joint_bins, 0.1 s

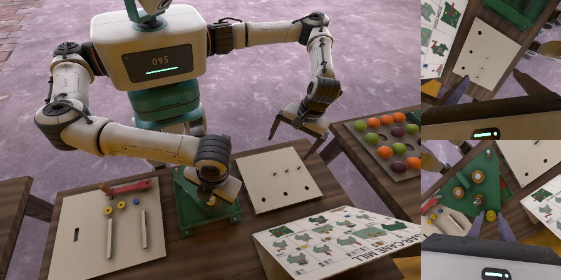R joints 97 0 -95 61 -81 90 110, 523 28 208, 0 0 -100, 77 64 0, 36. L joints 113 69 -113 106 97 -86 -23, 426 371 189, 0 0 -100, -85 -53 0, 128. Torso joints 386. Base. Camera 688 -46 760, -54 22 -81, 35 94 2

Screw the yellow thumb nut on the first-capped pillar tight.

127 129 130 129 127 128 86 71 128 128 128 128 128 128 128 255 128 128 128 128
